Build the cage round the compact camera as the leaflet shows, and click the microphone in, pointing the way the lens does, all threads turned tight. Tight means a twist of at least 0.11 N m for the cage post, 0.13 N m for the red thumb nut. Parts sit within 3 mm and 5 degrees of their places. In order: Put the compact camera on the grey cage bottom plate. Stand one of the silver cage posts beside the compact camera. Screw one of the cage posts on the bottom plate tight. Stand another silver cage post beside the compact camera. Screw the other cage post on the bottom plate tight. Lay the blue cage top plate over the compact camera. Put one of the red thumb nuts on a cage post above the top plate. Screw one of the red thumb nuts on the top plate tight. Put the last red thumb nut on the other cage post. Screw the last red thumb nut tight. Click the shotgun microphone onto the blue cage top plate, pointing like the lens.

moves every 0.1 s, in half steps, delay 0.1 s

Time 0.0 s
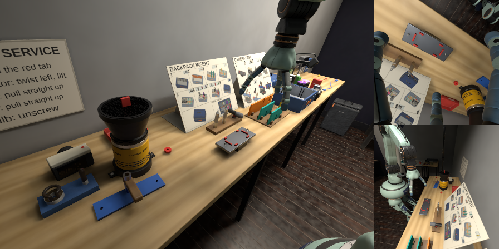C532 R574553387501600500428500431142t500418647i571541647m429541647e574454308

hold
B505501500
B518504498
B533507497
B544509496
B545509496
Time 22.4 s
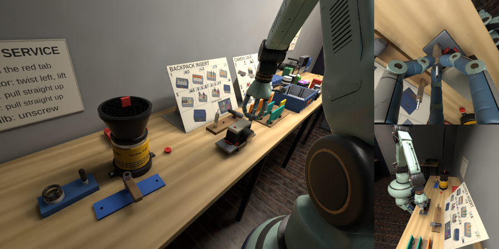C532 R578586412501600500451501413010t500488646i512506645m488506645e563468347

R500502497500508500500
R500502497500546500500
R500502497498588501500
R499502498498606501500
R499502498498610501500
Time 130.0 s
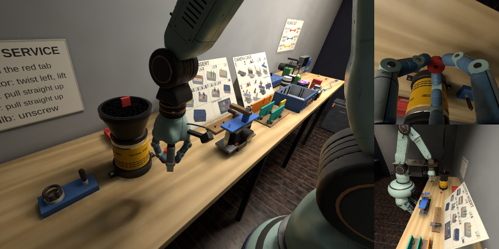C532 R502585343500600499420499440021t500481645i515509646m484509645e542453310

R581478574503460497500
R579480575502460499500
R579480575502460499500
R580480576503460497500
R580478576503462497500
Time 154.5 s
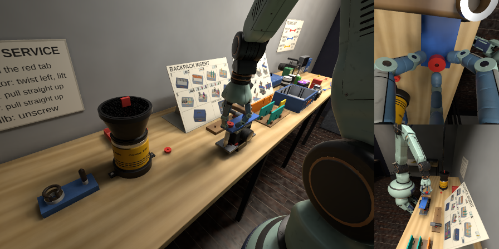C532 R547580385501600501547500412036t500474647i522513646m477513647e552455323

R500500500500390500500
R500500500501388502500
R500500500501388502500
R500500500502390499500
R500500500502388499500
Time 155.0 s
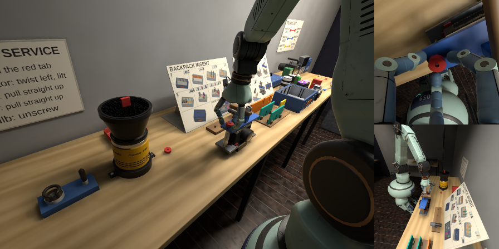C532 R547580385500600501600500496036t500474647i522513646m477513647e552455323

R500500500500390500500
R500500500500386500500
R501500502500388500500
R500500500500388500500
R500500500500390500500
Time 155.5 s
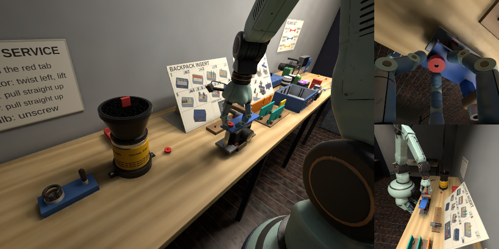C532 R547580385499600500554501584036t500474647i522513646m477513647e552455324

R500500500500388500500
R500500500500390500500
R500500500501388502500
R500500500501388502500
R500500500502390499500
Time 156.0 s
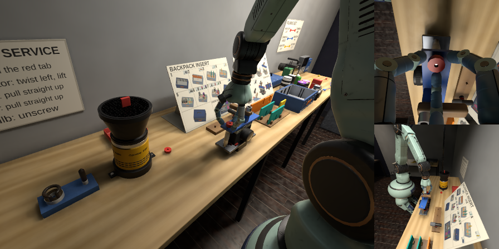C532 R548580385499600499454500589036t500474647i522513646m477513647e552456324

R500500500502388499500
R500500500500386500500
R500500500500388500500
R500500500502388499500
R500500500502390499500
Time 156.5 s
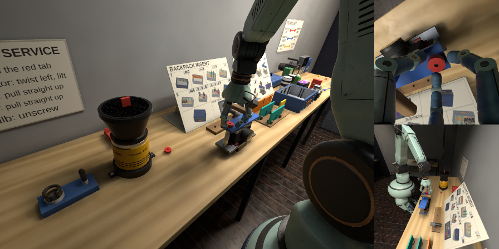C532 R548580385500600499400500505036t500474647i522513646m477513647e552456324

R500500500500388500500
R500500500500386500500
R500500500502388499500
R500500500502388499500
R500500500500390500500
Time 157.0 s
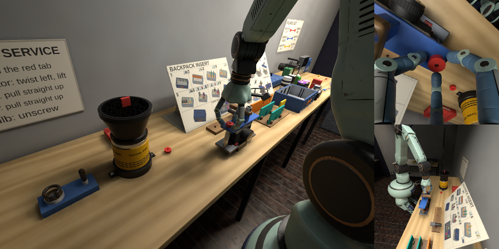C532 R548580385501600500446501416036t500474647i522513646m477513647e552456324

R500500500500414500500
R500500500500458500500
hold
hold
hold
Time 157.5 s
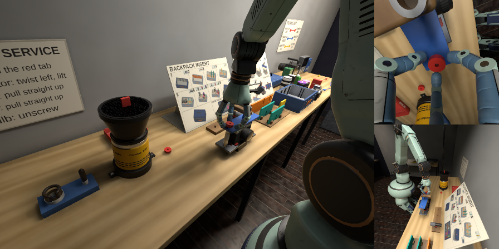C532 R548580385501600500483500401036t500474647i522513646m477513647e552456324

hold
hold
R500504500
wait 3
Rt500506500i496497500m505498500
hold
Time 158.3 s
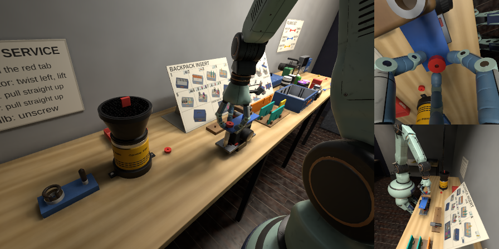C532 R548581385501600500483500401035t500475647i522513647m478513647e552456324

Rt500506500m505498500
Rt500506500i496498500m505497500
Rt500501500i496498500m504497500
Rt500502499i498499499m502499499
Rt500513494i486492493m514492492
Rt500523487i474485483m526485482
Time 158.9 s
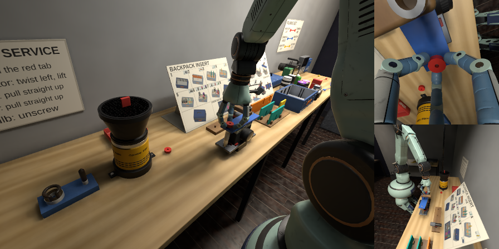C532 R548581385501600500483500401024t500480647i518510647m483510647e552456324

Rt500529482i467481474m533481474
Ri468481475
R500498500500524500500t500527484
R500498500500570500500
R500498500500602500500
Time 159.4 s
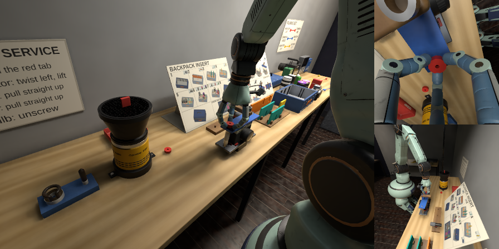C532 R547581385501600500461500408021t500483646i517508646m486511645e552456324

R500498500500612500500i467483476m530479476
R499498498500610500500
R499498498498610501500
R499498498498612501500
R499498498500614500500
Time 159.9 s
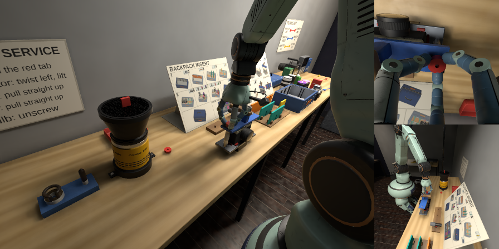C532 R548581385501600499401500487020t500482646i518508646m486510645e552456325

R499498498500614500500
R499498498500612500500i467485476m529479477
R499498498498610501500
R497498500498612501500
R498498501500612500500
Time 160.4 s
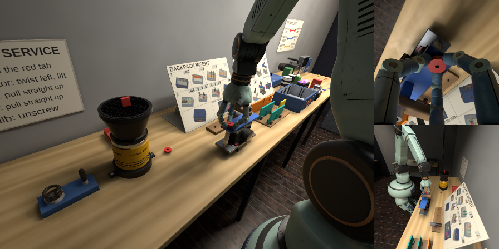C532 R548581384500600499440501580021t500482646i517509646m485510646e552456325

R498498501500612500500
R498498501500612500500
R498498501500612500500
R498498501501612502500
R498498501501610502500
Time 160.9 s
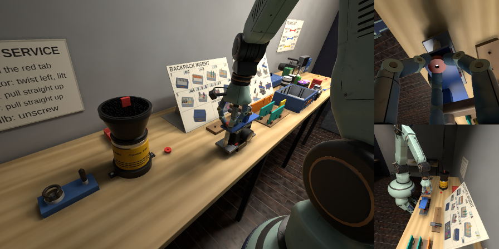C532 R548581384499600500539500592021t500482646i516509646m484510646e552456324

R498498501500612500500
R500498503498614501500
R500498503500612500500i468483476m530479475
R498498501500612500500
R500496500500612500500
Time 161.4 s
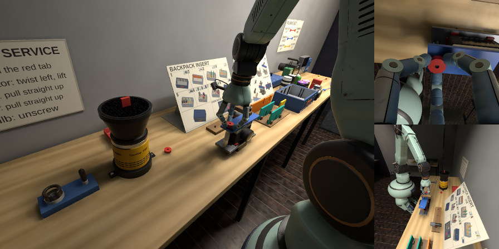C532 R547581384500600500599500511020t500483646i516510646m484509646e552456324

R501496502500610500500
R500498500500610500500
R500498500500612500500
R500496500500612500500
R500496500500612500500
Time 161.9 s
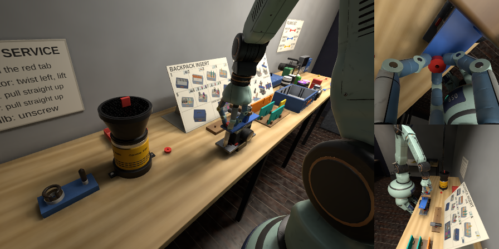C532 R547581385500600501560500420020t500482646i516509646m484509646e552456324

R500498500500586500500
R500498500500544500500
hold
hold
hold
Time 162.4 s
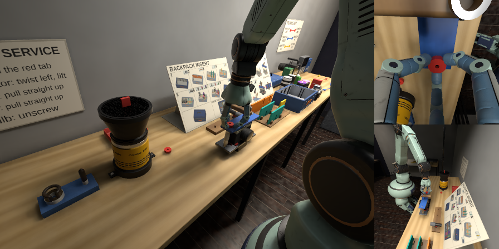C532 R547581385501600501524500403021t500483646i516510646m484509646e552456324

hold
R500496500
R500494500
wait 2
Rt500514493i482490490m517489490
Rt500499500i499500500m501500500
Rt500498500i502501500m498501500
Rt500496500i503502500m497501500
Rt500494499i504503499m495502499
Rt500494500i505503500m495502500
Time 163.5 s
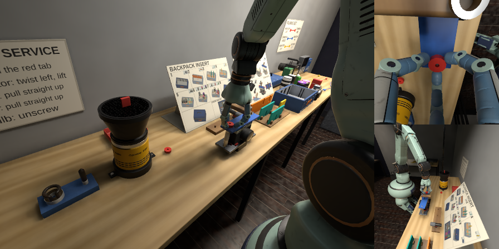C532 R547580385501600501524501403029t500478646i520512646m481511646e552455324

Rt500496500i502501500
hold
R502500499500474500500
R502500499500430500500
R500500500500402500500
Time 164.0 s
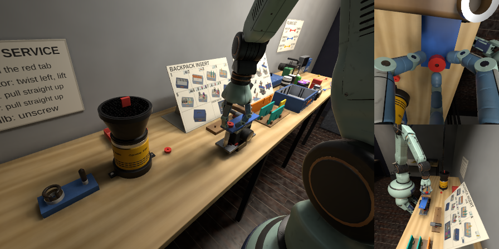C532 R548580385500600501547500412036t500474646i522513646m477513646e552455323

R500500500500392500500
R500500500500388500500
R500500500500388500500
R500500500501388502500
R500500500501388502500
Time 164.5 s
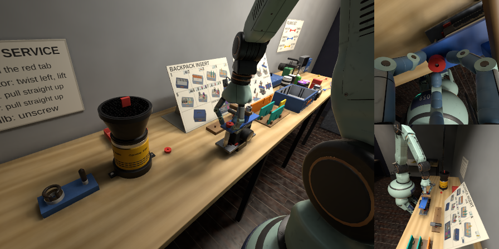C532 R547580385499600500600501495036t500474646i522513646m477513646e552455324

R500500500502388499500
R500500500502390499500
R500500500500390500500
R500500500500390500500
R500500500500390500500
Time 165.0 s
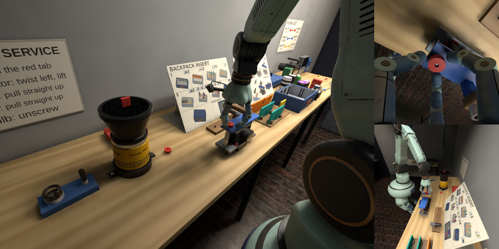C532 R548580384499600500554500584036t500474646i522513646m477513646e552456324

R500500500500390500500
R500500500500390500500
R500500500500388500500
R500500500500390500500
R500500500501388502500
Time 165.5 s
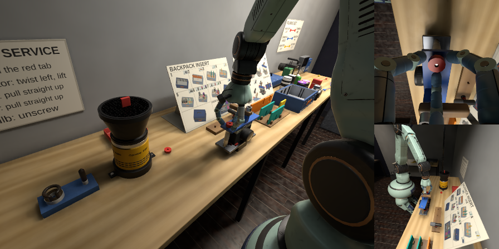C532 R548580384500600499456501590036t500474646i522513646m477513646e552456324

R500500500503388500500
R500500500502390499500
R498500501500412500500
R498500501500456500500
hold
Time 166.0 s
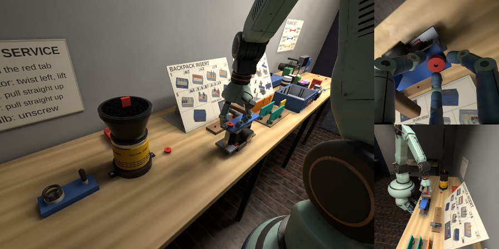C532 R547580385500600499404500529036t500474646i522513646m477513646e552456324

hold
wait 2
R501502502
hold
R500502500
hold
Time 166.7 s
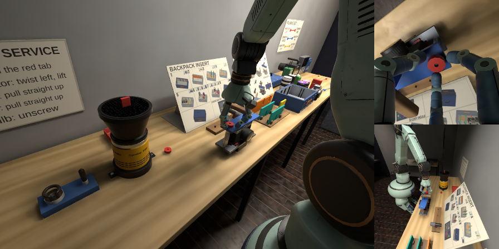C532 R547581385500600499404500529036t500474646i522513646m477513646e552456324

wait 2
Rt500504500i497498500m504498500
hold
Rm504498500
Rt500504500i497498500m504498500
Ri497498500m504498500
Rt500504500i497498500m504498500
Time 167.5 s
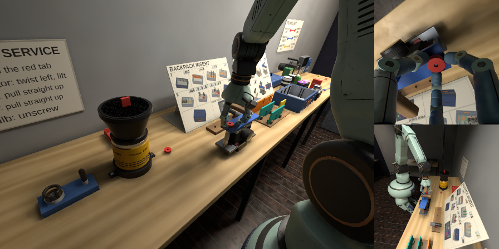C532 R547581385500600499404500529025t500479646i518510646m483510647e552456324

Rt500499500i496498500m501500500
R500500500t500510496i488493494m513493493
Rt500520490i476487485m525485484
Rt500528484i468482475m533481474
R500500500500524500500
R500498500500566500500
R500498500500596500500
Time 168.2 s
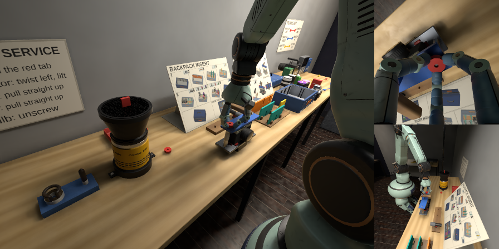C532 R548581385500600499413500550020t500481646i516509646m485510646e552456324

R500498500498606501500
R500498500498608501500
R500498500500606500500
R499498498500608500500m530480476
R499498498498608501500
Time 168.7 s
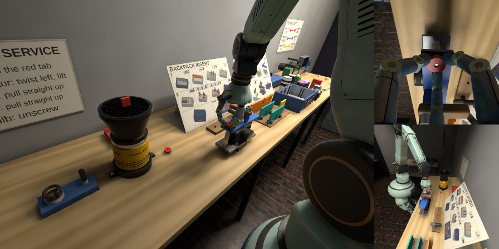C532 R548581385500600500494500600020t500481646i516509646m485510646e552456324

R500498500498608501500
R498498501500606500500
R497498500500608500500
R500498500500608500500
R498498501500606500500
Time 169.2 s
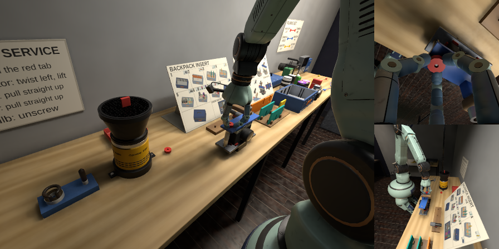C532 R548581385499600500582500557020t500481646i516509645m485509646e552456324

R498498501500606500500
R498498501498608501500
R498498501498608501500
R498498501500592500500
R498498501500566500500
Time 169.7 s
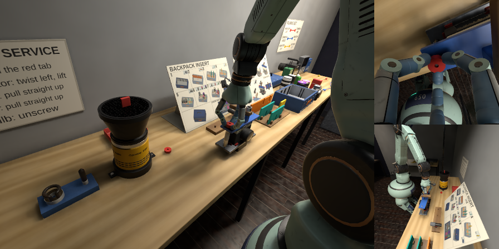C532 R548581384500600500594500467020t500482645i518507645m487512645e552456324

R500498503500546500500t500525485i466486476m527476476
R500498503500538500500
R500498503500532500500i464489475m525474476
R500498503500528500500
R500498503502524499500i464490475m524473476
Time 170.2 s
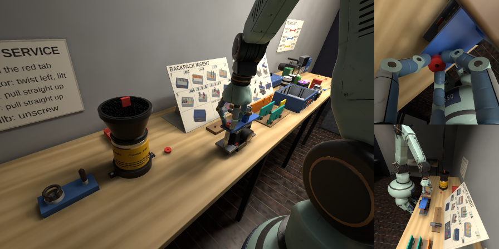C532 R547581384500600500577500436021t500482645i518505645m488513645e552456324

R501498502502520499500
R501498502500516500500
Ri463491475m524472476
hold
hold
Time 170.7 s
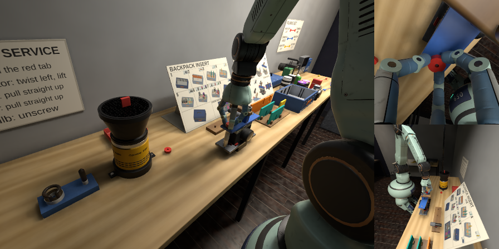C532 R547581384500600501570500429020t500482645i518506645m487512645e552456324

Rt500513494i481493490m515485490
Rt500501500i500499500m501500500
Rt500498500i502501500m499501500
Rt500496500i503502500m497502500
Rt500494500i504504500m493502500
Rt500493500i504505500m491500500
Rt500496500i502505500m492499500
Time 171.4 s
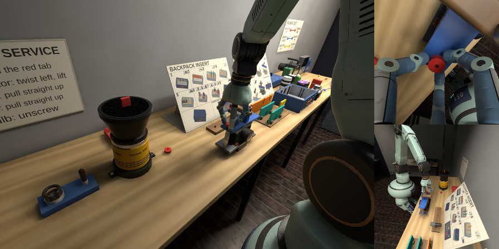C532 R548581385500600501570500428032t500476646i522509646m482515646e552456324

R500500500m496499500
Rt500500501i500502501
hold
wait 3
R499480498500494500500i500501500
R494458499500488500500
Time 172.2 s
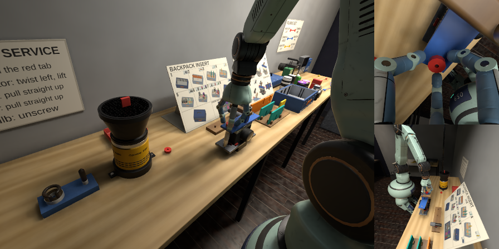C532 R548581385500600501570500428038t500473647i524513647m477514646e552455323

R470450498500480500500
R443452497500474500500
R417456496500468500500
R401464493498468501500
R396472492498468501500
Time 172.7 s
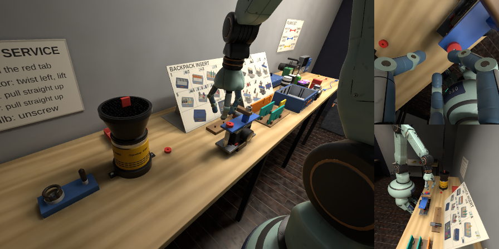C532 R534568384501600501584500446038t500473647i524514647m477514646e550453316

R391476493498466501500
R393480492500468503500
R393482492500468503500
R407484493500468503500
R421486495498470501500
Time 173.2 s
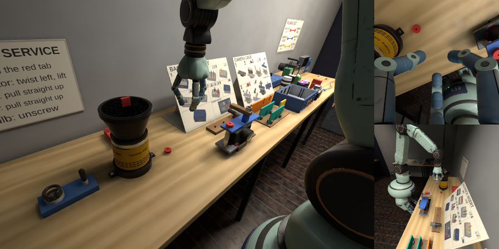C532 R505562382500600501597500474038t500473647i524514647m477514646e543455318

R439488495500478500500
R456492497501484502500
R479496499
hold
R500500500
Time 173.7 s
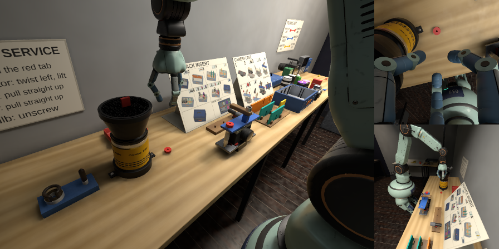C532 R493559382500600501599500489038t500473647i524514647m477514646e540457319

hold
R500498500500498500500
R500486500500492500500
R500470500500482500500
R500456500500464500500
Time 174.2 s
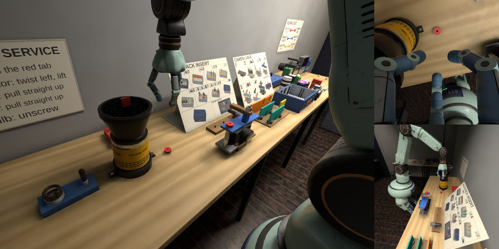C532 R493557382500600501600500494038t500473647i524514647m477514646e540456318

R500444500500446500500
R500432500500428500500
R500424500500416500500
R500416500500408500500
R500414500500404500500
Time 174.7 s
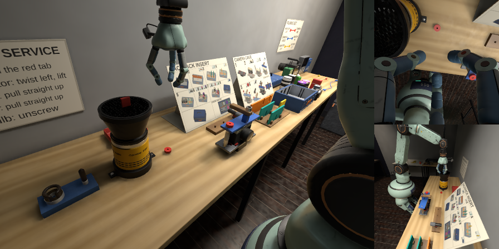C532 R493540382499600501585500553038t500473647i524514647m477514646e544453313

R500414500500404500500
R500418500500402500500
R500446500500402500500
R500484500500402500500
R498532501500404500500
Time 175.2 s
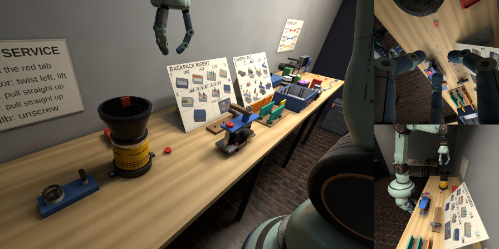C532 R493521381499600500510500599038t500473647i524514647m477514646e545453312

R498570501502404499500
R500588500502402499500
R500590500500404500500
R500588500500404500500
R498588501501402502500
